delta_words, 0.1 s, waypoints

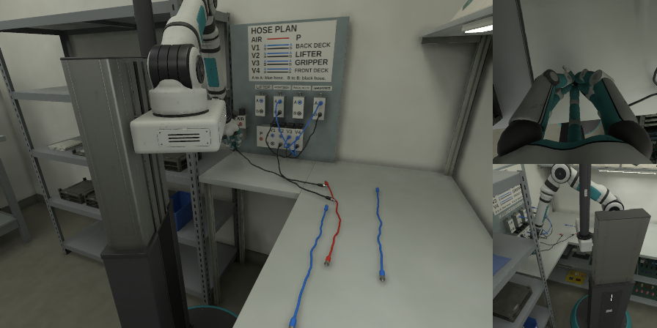R -68 410 1280, 23 91 34, 21 29 -93, 10, tips 0 -13 147, 12 -4 146, 8 10 147, -8 10 147, -12 -4 146. Base. Camera 530, -1 37 93, 100 2 0

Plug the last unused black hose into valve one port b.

R right 32 up 6 away 3 cw 7 tipright 6 close 10t500500500i499500501m491498496r509497496l500500500 B500500500
